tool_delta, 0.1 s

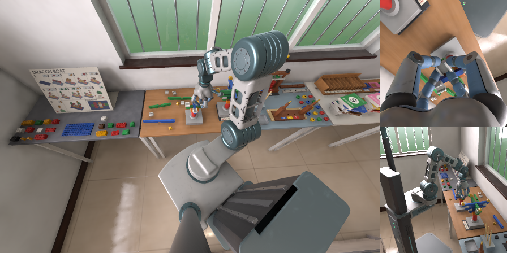R 73 627 512, -1 100 1, -97 -1 -24, 24, tips 0 -22 156, 22 0 156, 0 21 156, -21 0 157. Base. Head -36 61. Camera 1529, 0 88 48, 100 0 0

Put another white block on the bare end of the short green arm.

R500500498500500500501t500498500i502500500m500502500r498500500 B500500500
